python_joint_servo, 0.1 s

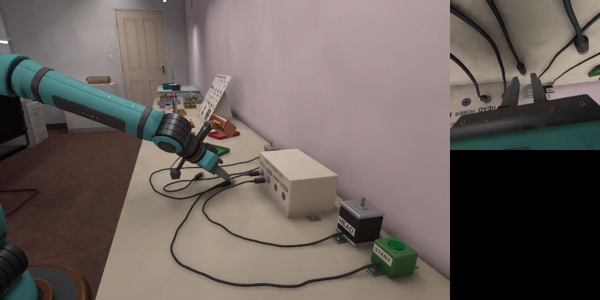R joints 16 0 112 43 35 -62, 765 -107 40, 67 22 -71, -31 95 0, 24. Camera 544 -815 369, 29 90 -32, 95 -31 -1
arm.servo_j([0.273, 0.008, 1.959, 0.742, 0.615, -1.085])
arm.gripper.move(0.024)

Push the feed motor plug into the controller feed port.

arm.servo_j([0.275, 0.026, 1.971, 0.775, 0.595, -1.127])
